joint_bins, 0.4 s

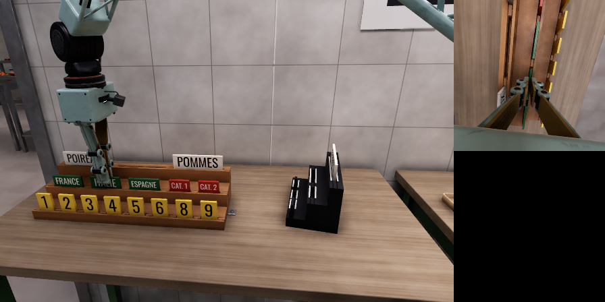R joints -42 48 86 0 46 -30, 687 593 101, 0 0 -100, -95 30 0, 5. Torso joints 155. Base. Camera -74 387 455, 91 -16 -38, -18 -98 -2

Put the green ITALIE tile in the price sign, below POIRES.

128 125 127 128 131 128 0 128 128 128 128
